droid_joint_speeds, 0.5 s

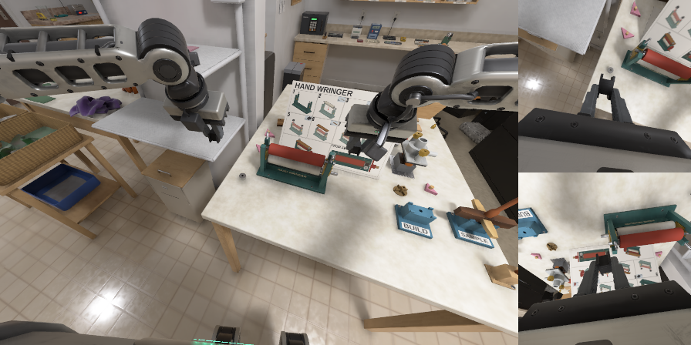R joints 114 50 -114 115 -103 72 -102, 482 -215 256, 41 -8 -91, 18 98 -1, 24. L joints 102 45 -96 113 77 -78 -116, 482 146 278, 41 -5 -91, -12 -99 0, 24. Torso joints 469. Base. Head 4 48. Camera 119 6 540, 67 5 -74, 7 -100 0

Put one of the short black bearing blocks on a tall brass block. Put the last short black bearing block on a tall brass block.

[-0.28, -0.38, -0.02, -0.55, -0.08, -0.14, 0.12, 1.00, -0.27, -0.73, -0.03, -1.01, -0.04, 0.30, -0.47, 1.00, 0.002, 0.000, 0.000, 0.000, 0.00, 0.00]
